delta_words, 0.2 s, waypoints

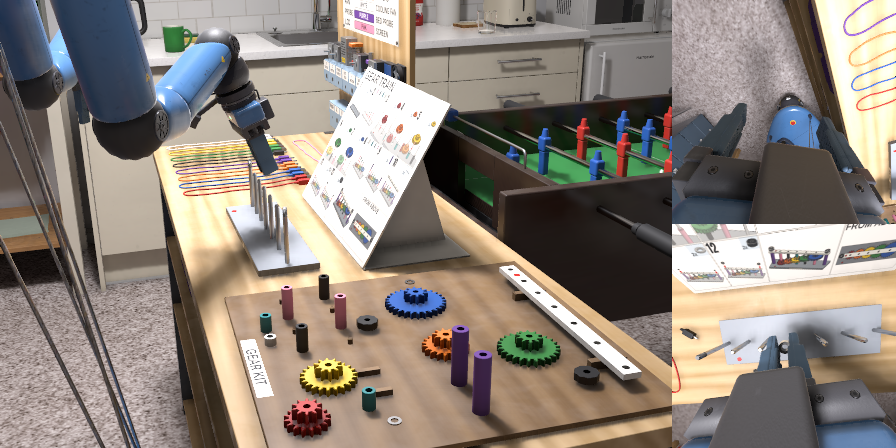R -134 391 1423, 32 94 11, 35 -1 -94, 15. L -516 370 1759, 0 100 0, 95 0 -32, 94. Base. Camera 524, -1 34 94, 100 3 0

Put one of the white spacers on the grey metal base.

R left 18 away 28 tipaway 0 close 15 L right 0 B500500500
